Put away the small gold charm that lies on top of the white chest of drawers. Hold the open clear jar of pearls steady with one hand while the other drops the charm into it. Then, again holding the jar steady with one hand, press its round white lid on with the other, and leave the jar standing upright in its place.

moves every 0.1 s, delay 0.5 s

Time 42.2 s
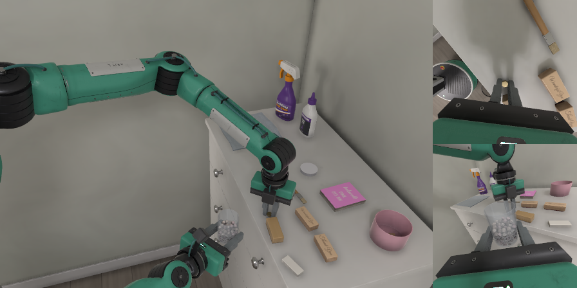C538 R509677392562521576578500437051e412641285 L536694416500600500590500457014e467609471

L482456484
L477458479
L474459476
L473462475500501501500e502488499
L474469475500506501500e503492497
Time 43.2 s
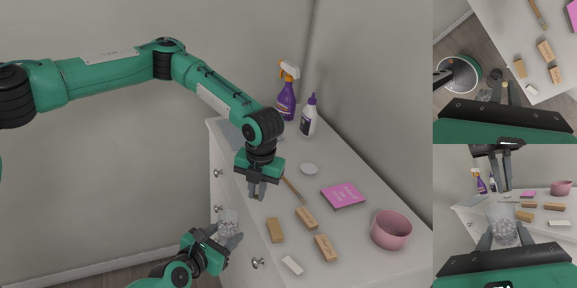C538 R509677392562521576578500437051e412641285 L521661402501600500588500453014e464600475

L487499489500515500500
L488499489500515500500
L488499489500515500500
L488499490500515500500
L488499490500514500500
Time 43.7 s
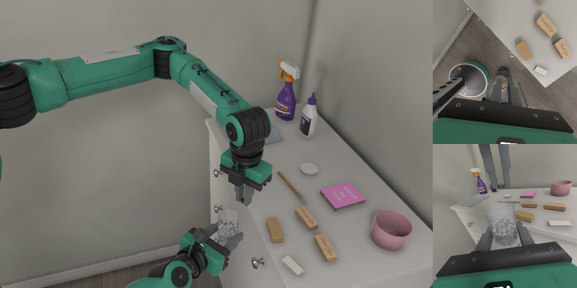C538 R509677392562521576578500437051e412641285 L514658395500600500573500432014e465599474

L489500491500513500500
L493505494500509500500
L495510496500505500500
L497507498
hold
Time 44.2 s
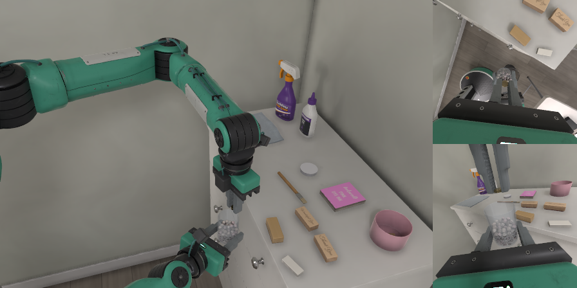C538 R509677392562521576578500437051e412641285 L508658389500600500552500415014e467600472

hold
hold
L498499500500500500514
hold
hold
